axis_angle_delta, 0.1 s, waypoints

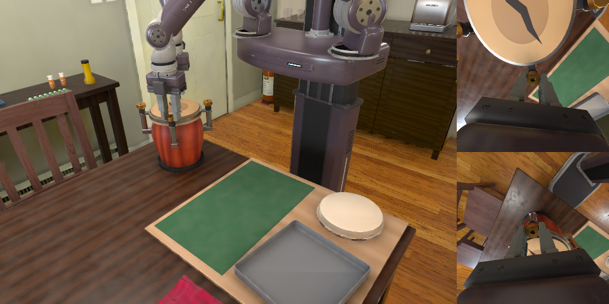R 324 -284 214, 0 0 -100, -75 66 0, 27. L 455 -122 216, -1 0 -100, -51 86 0, 27. Base. Camera 893 632 597, -56 -65 -51, -75 66 -3

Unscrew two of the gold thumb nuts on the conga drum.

right position: 0.0 -0.1 0.0; rotation: -0.04 -0.02 1.00 18.5; gripper: 0.0
left position: 0.0 0.0 -0.1; rotation: 0.03 0.01 1.00 18.3; gripper: 0.0
base: 0.0 0.0 0.0
